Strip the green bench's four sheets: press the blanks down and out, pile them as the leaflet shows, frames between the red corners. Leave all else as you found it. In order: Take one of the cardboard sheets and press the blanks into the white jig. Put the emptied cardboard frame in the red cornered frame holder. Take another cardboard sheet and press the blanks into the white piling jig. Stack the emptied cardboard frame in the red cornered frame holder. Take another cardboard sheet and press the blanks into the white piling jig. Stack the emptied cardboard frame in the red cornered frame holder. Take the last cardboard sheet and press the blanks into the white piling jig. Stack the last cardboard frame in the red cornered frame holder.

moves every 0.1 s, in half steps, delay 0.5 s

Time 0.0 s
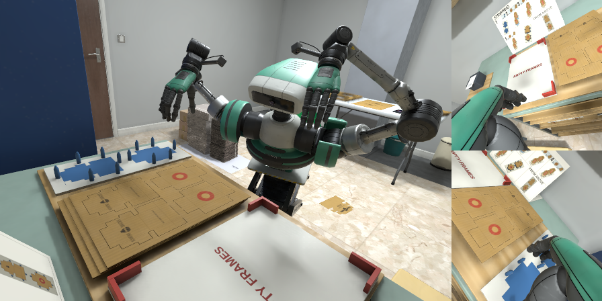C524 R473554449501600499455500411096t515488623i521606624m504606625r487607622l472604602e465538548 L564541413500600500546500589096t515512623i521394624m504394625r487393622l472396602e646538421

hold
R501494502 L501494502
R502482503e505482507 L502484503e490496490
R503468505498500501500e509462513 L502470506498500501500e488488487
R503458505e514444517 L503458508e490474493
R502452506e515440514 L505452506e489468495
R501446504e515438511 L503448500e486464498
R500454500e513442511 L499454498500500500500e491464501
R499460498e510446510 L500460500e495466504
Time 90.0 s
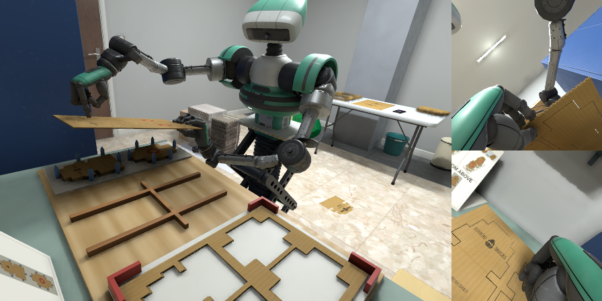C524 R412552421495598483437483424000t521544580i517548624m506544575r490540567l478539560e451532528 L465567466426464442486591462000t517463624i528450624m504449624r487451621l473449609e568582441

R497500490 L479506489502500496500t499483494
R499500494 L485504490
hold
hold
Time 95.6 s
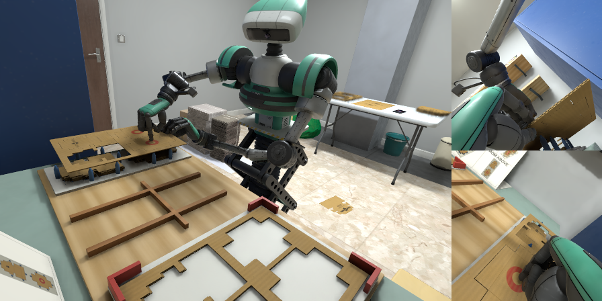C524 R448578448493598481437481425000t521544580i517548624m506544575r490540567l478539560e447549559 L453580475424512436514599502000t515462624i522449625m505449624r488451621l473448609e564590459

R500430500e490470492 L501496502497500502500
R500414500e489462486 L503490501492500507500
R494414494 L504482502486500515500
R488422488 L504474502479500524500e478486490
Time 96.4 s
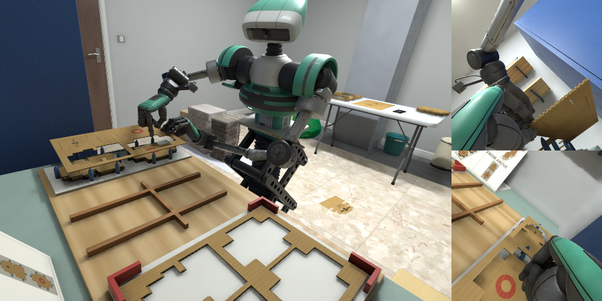C524 R448571448494598482437482424000t521544580i517548624m506544575r490540567l478539560e446546558 L453579475424509435511599500000t515462624i522449625m505449624r488451621l473448609e564589458

R454498458 L535488472490500511500
R445500451 L551490453495500508500r501504498e541496447
R441502444 L557494443496500505500e549494442
R437500442 L554496442e552492447
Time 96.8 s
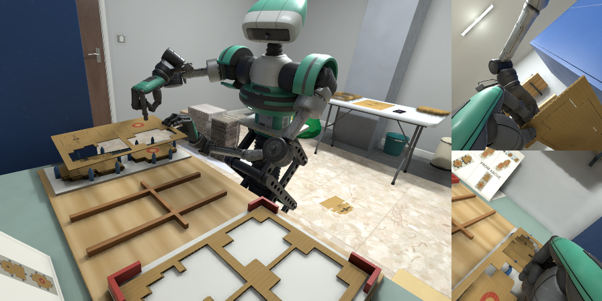C524 R443557444494598482437482424000t521544580i517548624m506544575r490540567l478539560e445541551 L455571476425481436491598482000t515462624i522448625m505448624r488450622l473448609e559586456

R434500441 L546498440495500499500e552490450
R435500443 L537500441493500497500e547484453
R440502447 L520500448495498496500e532484464
R446500453 L502500457495498496500
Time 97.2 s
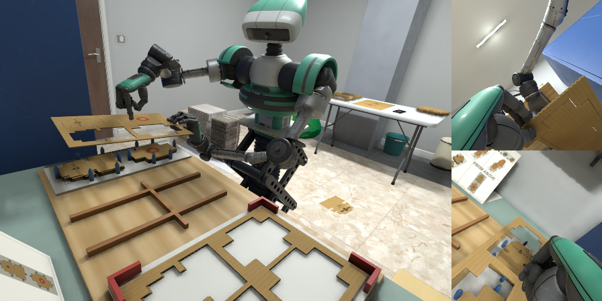C524 R434557436495598482437483424000t521544580i517548624m506544575r490540567l478539560e446540545 L461569470427473438485596476000t515462624i522448625m505448624r488450622l473448609e563585449

R457500463 L486502462495498496500
R467500473 L478504467497500495500
R482500485 L483504480
hold
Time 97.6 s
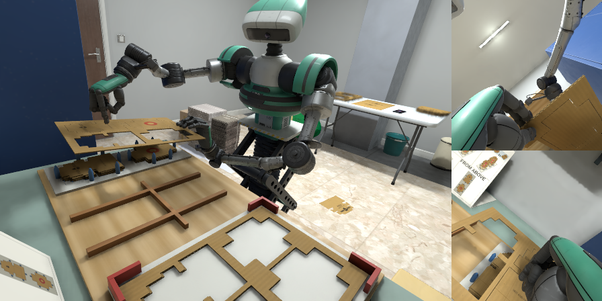C524 R421557424495598483437484424000t521544580i517548624m506544575r490540567l478539560e449537533 L471568457426471439485595473000t515462624i522448625m505448624r488450622l473448609e575583438

R500498500
hold
hold
hold
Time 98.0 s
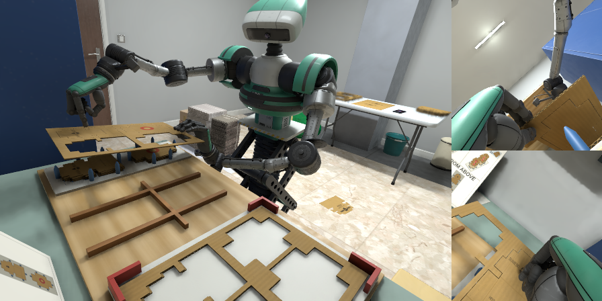C524 R412558415495598483437484424000t521544580i517548624m506544575r490540567l478539560e454533522 L469569449425472439489595470000t515462624i522448625m505448624r488450622l473448609e576580434

R498500501
hold
R500498500
hold
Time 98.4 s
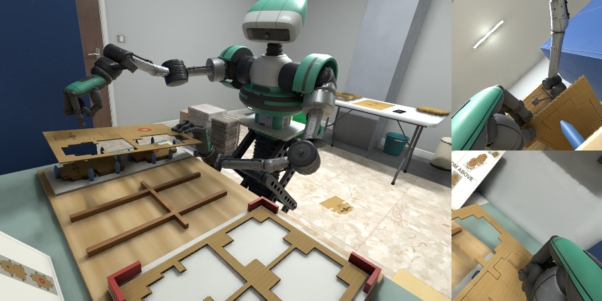C524 R411558414495598482437483424000t521544580i517548624m506544575r490540567l478539560e455533521 L468569448425472439490595470000t515462624i522448625m505448624r488450622l473448609e576580434

hold
R500500500
R500504500 L500502500502498499500
R500512500 L499506498506498499500
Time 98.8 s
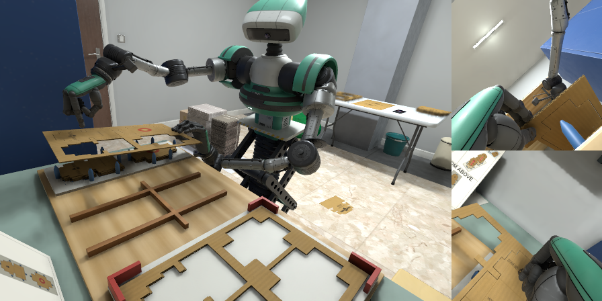C524 R411558414494598482437483424000t521544580i517548624m506544575r490540567l478539560e455533521 L468569448425472439490595470000t515462624i522448625m505448624r488450622l473448609e576580434

R500520500 L499510498512496497500
R500524500 L499512498515496498500
R501526502 L497512499516496495500
R501530502500502500500 L499514498514498492500
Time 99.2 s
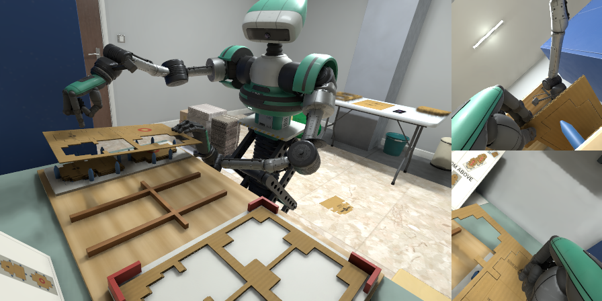C524 R411558414494598482437483424000t521544580i517548624m506544575r490540567l478539560e455533521 L468569448425472439490595470000t515462624i522448625m505448624r488450622l473448609e576580434

R501534502 L500516500513498487500
R502532499 L502516499516498484500e512502500
R502530499 L501518502517500482500e514502496
R502528499 L501518502517500482500
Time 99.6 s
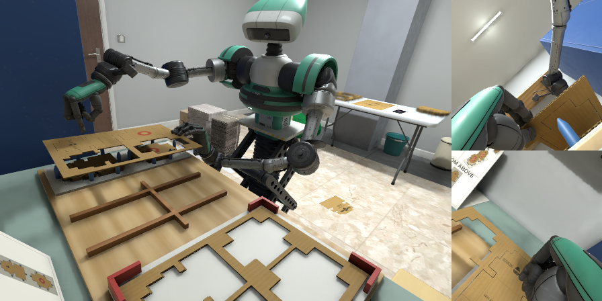C524 R411562414494598482437483424000t521544580i517548624m506544575r490540567l478539560e455535521 L468572447426479436492597477000t515462624i522448625m505448624r488450622l473448609e576582437

R500524500 L501518502516500484500
R500518500e499502505 L501512502512500486500
R501512502 L501508502508500490500
L502502499504500495500
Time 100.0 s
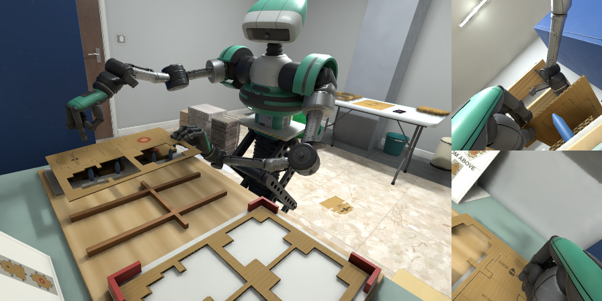C524 R411569414494598482437483425000t521544580i517548624m506544575r490540567l478539560e455539522 L468576447426495433503599490000t515462624i522448625m505449624r488451621l473448609e579583437

R500500500 L500500500
hold
hold
R500506500 L500498500
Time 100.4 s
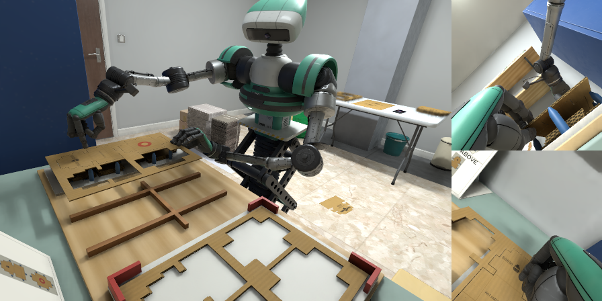C524 R411574414494598482437483425000t521544580i517548624m506544575r490540567l478539560e455540522 L468580447426510433513599500000t515462624i522448625m505449624r488451621l473448609e581584438

R503512501 L499498498
R503518501
R500520500 L497498499
R500522500
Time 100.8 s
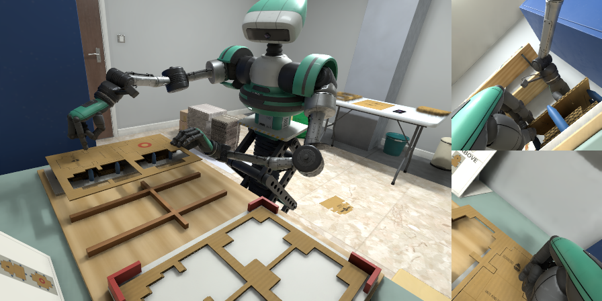C524 R411574414494598482437483425000t521544580i517548624m506544575r490540567l478539560e455540523 L468581447426513434516599501000t515462624i522448625m505449624r488451621l473448609e581585438

R500524500 L500498500
R500524500
R500524500
hold
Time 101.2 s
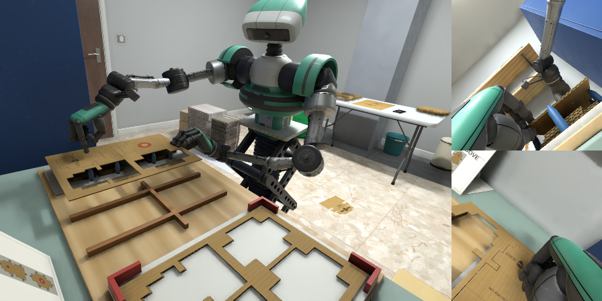C524 R411577414494598482437483425000t521544580i517548624m506544575r490540567l478539560e455541523 L468581447426512434515599501000t515462624i522448625m505449624r488451621l473448609e581584438

R501494502
R506470506
R510452508
R514456512 L501498502
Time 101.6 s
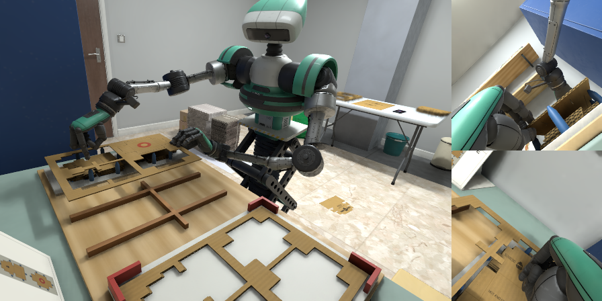C524 R411583414494598482437483425000t521544580i517547624m506544575r490540567l478539560e456544523 L467580447426512434515599501000t515462624i522449625m505449624r488451621l473448609e581584438

R522472522 L504498502
R544490539 L511500510
R565500557e474516574 L516500516
R578504572 L520498518
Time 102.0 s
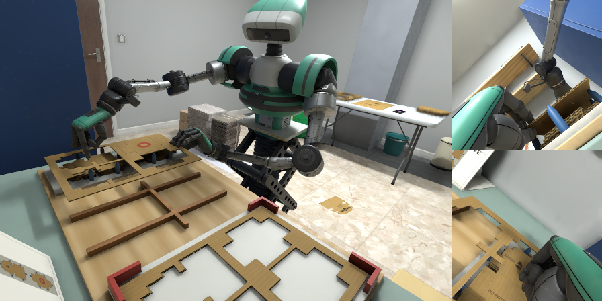C524 R412578415494598482437482425000t521544580i517547624m506544575r490540567l478539560e454543524 L467580447426512434515599501000t515462624i522449625m505449624r488451621l473448609e581584438

R586504577 L520498518
R588506576 L516502516
R584506573 L511500510
R575506567e493504558 L506500506
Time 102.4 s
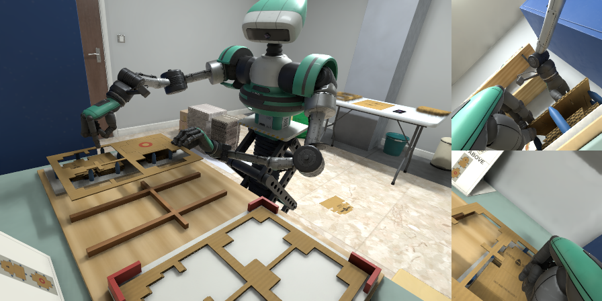C524 R418574421494598482437482425000t521544580i517547624m506544575r490540567l478539560e452544530 L469580448426513434516599501000t515462624i522449625m505449624r488451621l473448609e582585438

R565508557
R544516539
R524526521
R511530507
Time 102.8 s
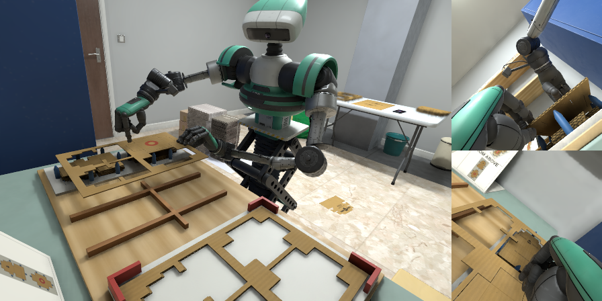C524 R438575439493598481436481425000t521544580i517547624m506544575r490540567l478539560e447549551 L473580452426512434515599501000t515462624i522449625m505449624r488451621l473448609e585585439

R504530502502498499500
R500526500 L500498500
R500518500
R500500500
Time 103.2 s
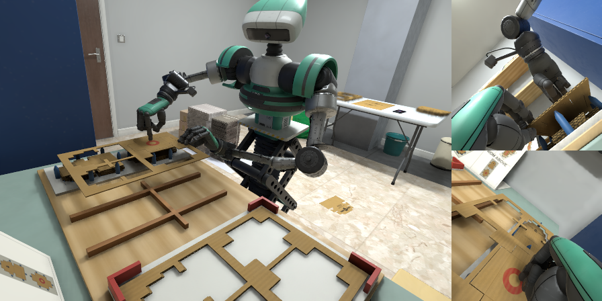C524 R448578448493598481436481425000t521544580i517547624m506544575r490540567l478539560e447550558 L473580452426512434515599501000t515462624i522449625m505449624r488451621l473448609e585586439

R500478500
R500446500 L502498499499500503500
R501428502 L502498499498500504500
R502446499e492476491 L501498502
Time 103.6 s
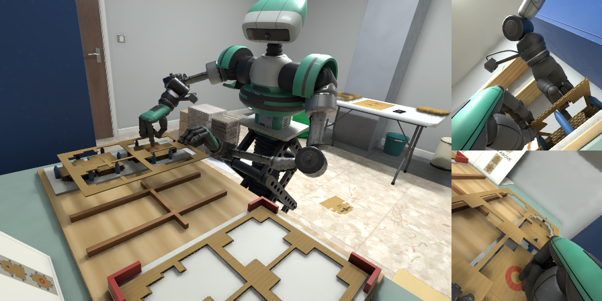C524 R448584448494598482437482424000t521544580i517548624m506544575r490540567l478539560e448552559 L473580452426512434515599501000t515462624i522449625m505449624r488452621l473448609e585586439

R502480499
hold
hold
R495470496 L503486501492500510500
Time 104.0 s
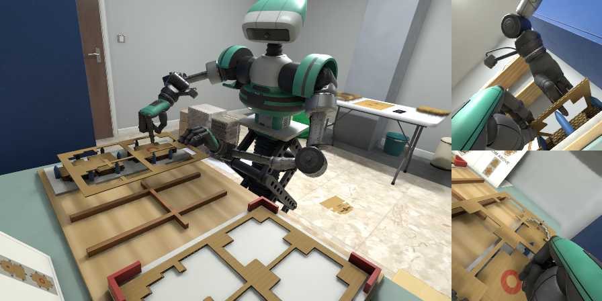C524 R448574448494598482437482425000t521544580i517548624m506544575r490540567l478539560e447549558 L473580452426511433514599501000t515462624i522449625m505449624r488452621l473448609e585586439

R490440492 L507474503482502520500t502484494m500501500r500502498e485490490
R484432484 L507466503476502526500
R476440479 L507466500476500526500
R470456478 L507474500480500521500
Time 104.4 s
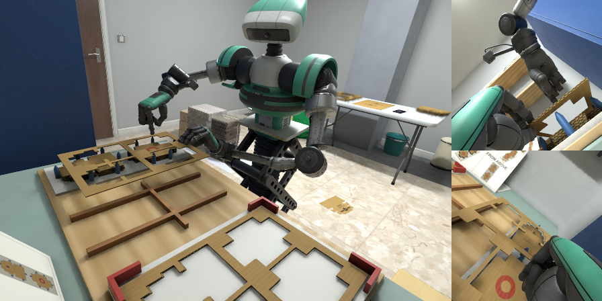C524 R448572448494598482437482424000t521544580i517548624m506544575r490540567l478539560e446547557 L473580452426511433514599500000t515462624i522449625m505449624r488452621l473448609e585586439

R465468481 L510484494487500513500r500502499
R457476484 L522490475494500506500
R448478487 L538494454e536482471
R443482490 L553498438e552474462
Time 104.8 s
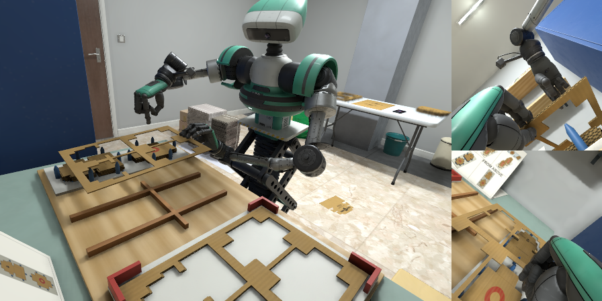C524 R445559445494598482437482424000t521544580i517548624m506544575r490540567l478539560e445543553 L475573453426488434497599485000t515462624i522449625m505449624r488451621l473448609e581584437

R443486490 L563500427e564468459
R448488494 L566500423e567464464
R457490495 L565498421e566462470
R473494498 L568498419e565458473
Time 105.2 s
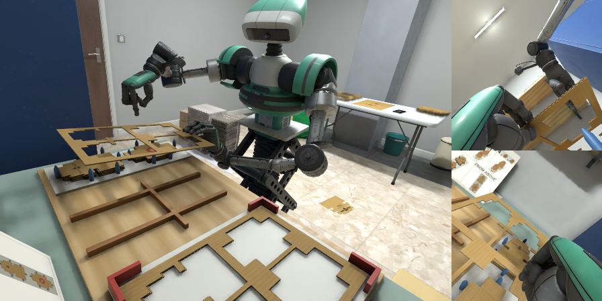C524 R436553441494598482437483424000t521544580i517548624m506544575r490540567l478539560e445540549 L480570448427480435491597479000t515462624i522449625m505449624r488450621l473448609e585582433

R488498500 L572502417e565456477
R496496500 L573500416e563454481
R498498501 L572502415e559452486
L571502416e555454490
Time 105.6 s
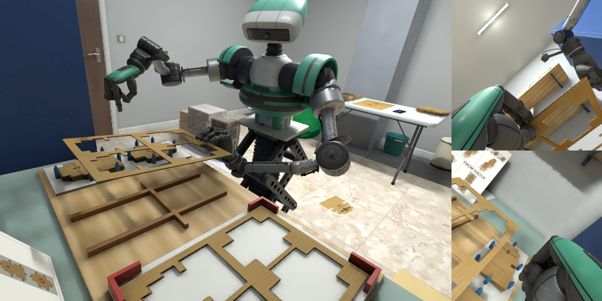C524 R426551440494598482437483424000t521544580i517548624m506544575r490540567l478539560e445538548 L491570434427480435491598480000t515462624i522449625m505449624r488450621l473448609e596576427

L572500415e550454493
R500500500500502500500 L572502415502498499500
L572500415
L572502415
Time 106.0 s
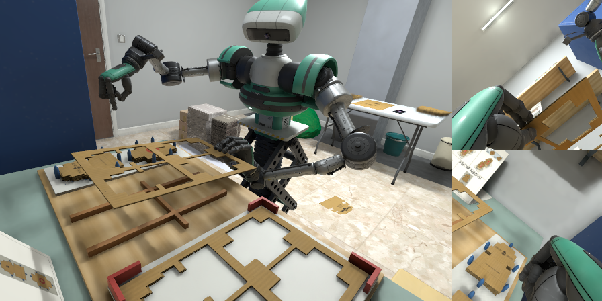C524 R423551440494598482437483424000t521544580i517548624m506544575r490540567l478539560e445538547 L507571416426480435491597480000t515462624i522449625m505449624r488450621l473448609e611566421

R501500502 L571502416
L570502418502498499500
L568502422
L562500428502500499500
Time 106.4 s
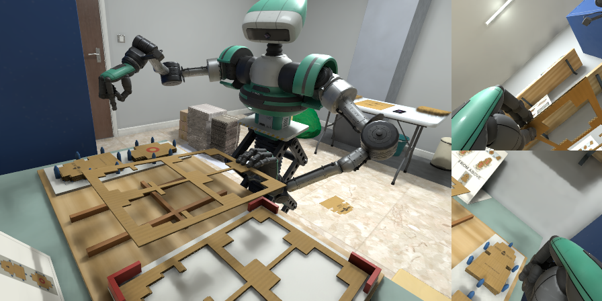C524 R423551440494598482437482425000t521544580i517548624m506544575r490540567l478539560e445538547 L524571395426481435492598480000t515462624i522449625m505449624r488450621l473448609e625553420

L554500435503500498500
L550500440504498495500
L547500446504498495500
L539498456504498495500
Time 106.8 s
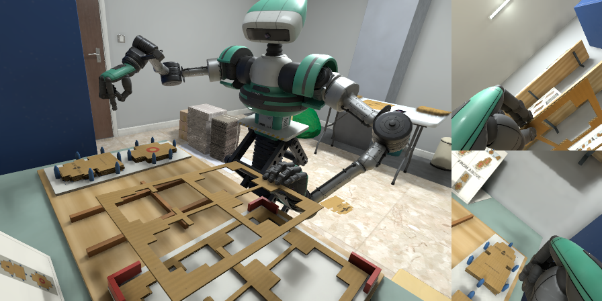C524 R423551440494598482436482425000t521544580i517548624m506544575r490540567l478539560e445538547 L537572379427482435493598481000t515462624i522449625m505449624r488450621l473448609e629548421

L531498465
L516500481t500485495i498512495m500502499r500502499
L504500495502500499500
hold
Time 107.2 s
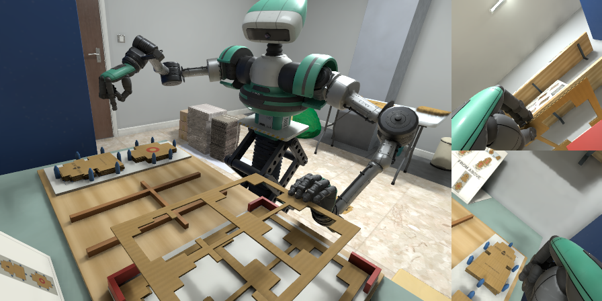C524 R423551440494598482437482425000t521544580i517548624m506544575r490540567l478539560e445538547 L549572365426485434495598483000t515462624i522449625m505449624r488450621l473448609e632545421

hold
hold
hold
L499506498507500496500
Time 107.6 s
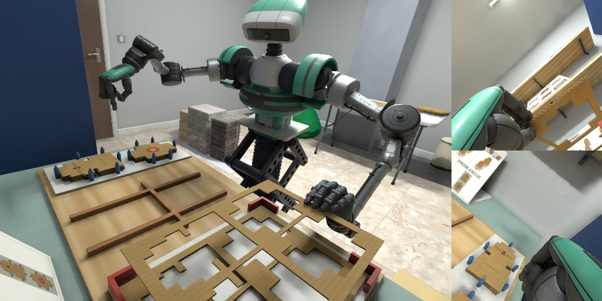C524 R423551440494598482437482425000t521544580i517548624m506544575r490540567l478539560e445538547 L554573358426488434497599485000t515462624i521448625m505449624r487450621l473448609e634543421

L498512497513500490500
L499514498520502486500
L499516498523502484500
L498516497524502481500
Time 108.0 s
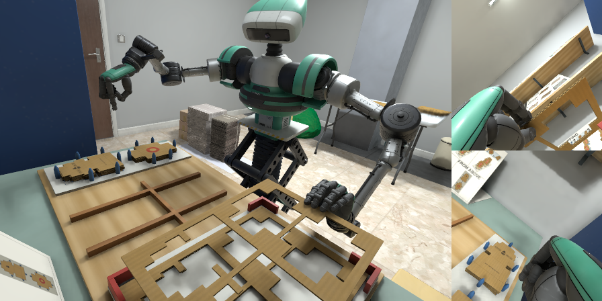C524 R423551440494598482437482425000t521544580i517548624m506544575r490540567l478539560e445538547 L554572359426488434497599485000t515461624i521448625m505448624r487450621l473448609e634543422

L496514498523502479500
L496512498522500478500
L498510497522500478500
L499508498521500476500
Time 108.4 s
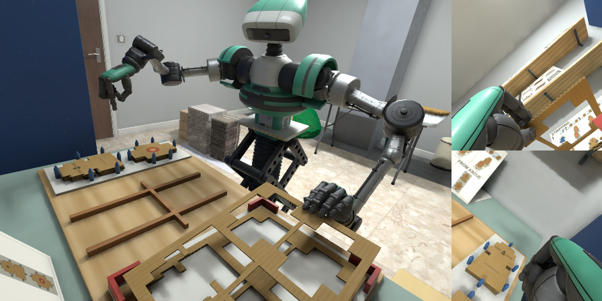C524 R423551440494598482437482425000t521544580i517548624m506544575r490540567l478539560e445538547 L554576358425504434507600498000t515462624i521448625m505448624r487450621l473448609e637539422

L499508498521500476500
L499506498521500476500
L499506498522500475500t501483494i499510496m500502499r500501500
L497504499522500475500
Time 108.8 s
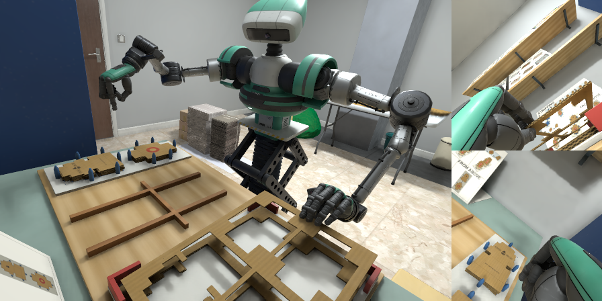C524 R423551440494598482437482425000t521544580i517548624m506544575r490540567l478539560e445538547 L553580357427527437522596515000t514462625i520449625m505449624r487450621l473448609e640532424

L496504498522500475500e514476515
L498504497524500474500
L499504498525500476500
L499502498520500479500t501478492i500510496r500500501
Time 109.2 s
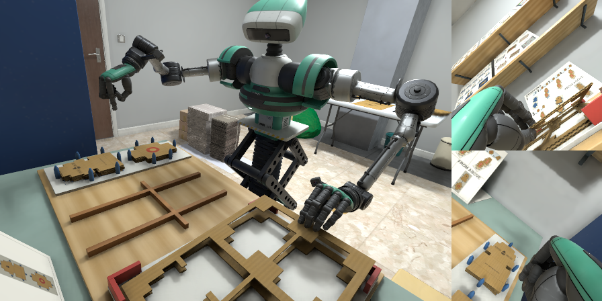C524 R423551440494598482437482425000t521544580i517548624m506544575r490540567l478539560e445538547 L553583357434549443539587529000t514463625i520449625m505449624r487451621l473448609e644524427

L497502499516500484500
L500502500510500489500
hold
hold
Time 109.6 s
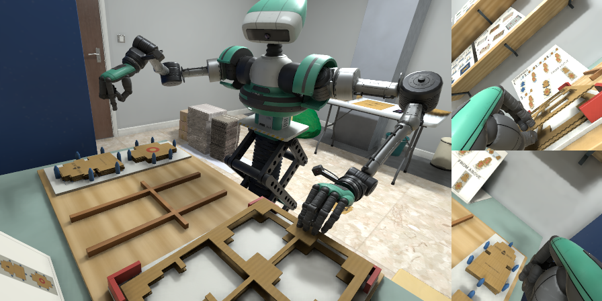C524 R423551440494598482437482425000t521544580i517548624m506544575r490540567l478539560e445538547 L552584357443566451552575541005t514468626i520449625m504447624r487451621l473448609e646521429

Li500509496r500501500
Lt501480494i500506497m500503499
L500500500t500493499i500502499m500501500
L500498500t500501500i500499500m500499500r500499500
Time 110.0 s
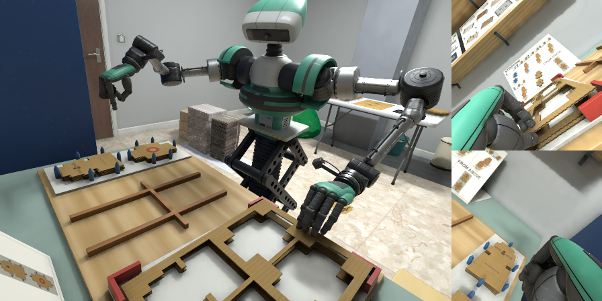C524 R423551440494598482437482425000t521544580i517548624m506544575r490540567l478539560e445538547 L552585357449574457558567546007t514470626i520449625m504447624r487450622l473448609e646518430

L500496500502500499500t500501500i500499500r500498500l500498500
L500496500500500500500t500502500i500498500m500498500r500497500l500497500
L500494500498500501500t500502499i500498500m500497500r500497500l500497500
L502492503498502504500t500504499i500493500m500494500r500493500l500494500
L510492508496506505500t501505499i500486500m500488501r501488500l500490500
L515494514495510503500t501506499i501485500m500486501r500484500l499486501
L519496516494510506500t501503499m500491501r500488500l500490501
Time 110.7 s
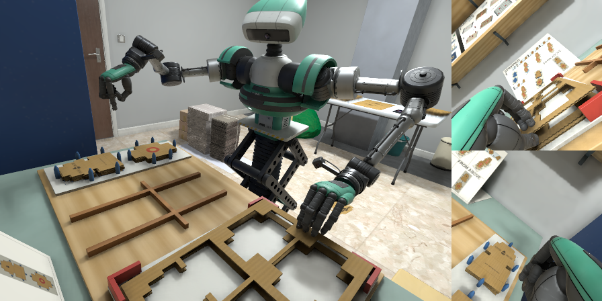C524 R423551440494598482437482425000t521544580i517548624m506544575r490540567l478539560e445538547 L553585357449574457558567546010t514472626i520447625m504446624r487450622l473447609e647518431

L520498521495506510500t500500499r500493500l500492500
L517500532493500516500
L515500540490496522500t500499500m500499500
L515502549485494525500l500499500
